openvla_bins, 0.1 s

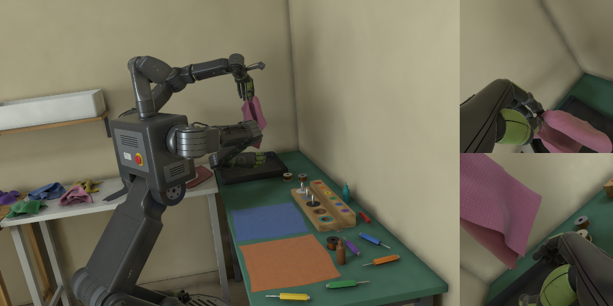R 126 7 1865, 50 -10 86, 87 2 -50, 56, tips 15 12 124, 21 82 125, 4 82 126, -12 83 122, -27 85 110. L 94 -250 1773, 16 88 44, -20 47 -86, 0, tips 17 -50 121, 24 -59 127, 3 -53 125, -13 -49 122, -27 -50 109. Base. Camera 663, -12 -95 -29

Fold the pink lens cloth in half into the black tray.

129 127 130 128 129 127 148 128 128 128 128 128 128 128 128 128 128 128 128 128 128 128 128 128 128 128 128 128 0 128 128 128 128 128 128 128 128 128 128 128 128 128 128 128 128 128 128
